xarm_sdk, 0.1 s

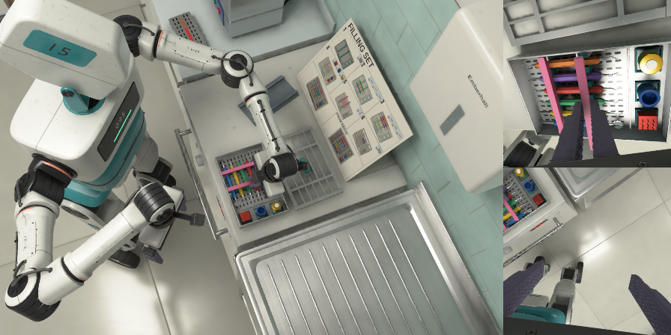R 377 -213 344, 0 0 -100, 0 -100 0, 128. L 490 80 64, -32 4 -95, 63 -73 -25, 11. Base. Camera 631 -430 1576, -10 34 -93, 93 36 3
right.set_servo_cartesian([376.6, -212.9, 344.5, 180.0, 0.0, 0.0])
right.set_gripper_position(850)
left.set_servo_cartesian([490.2, 79.7, 63.8, -165.4, 11.9, 43.8])
left.set_gripper_position(73)
base.move(0.0, 0.0, 0.0)

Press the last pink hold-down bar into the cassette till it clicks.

right.set_servo_cartesian([376.5, -212.9, 344.8, 180.0, 0.0, 0.0])
left.set_servo_cartesian([490.1, 80.3, 64.0, -165.6, 11.9, 43.6])
left.set_gripper_position(0)
base.move(0.0, -0.1, 0.0)
